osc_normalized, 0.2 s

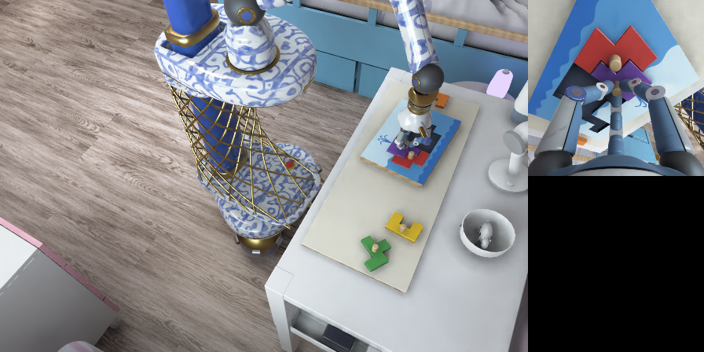R 534 89 737, -2 1 -100, -98 -19 2, 9, tips 0 -12 146, 12 7 146, -10 6 147. Base. Camera 720 -752 1729, -39 43 -81, 82 57 -10

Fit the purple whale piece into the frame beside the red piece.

[-0.006, 0.001, -0.012, -0.002, -0.013, 0.002, 1.00, 0.000, 0.000, 0.000, 0.000, 0.000, 0.000, 0.000, 0.000, 0.000, 0.000, 0.000, 0.000]
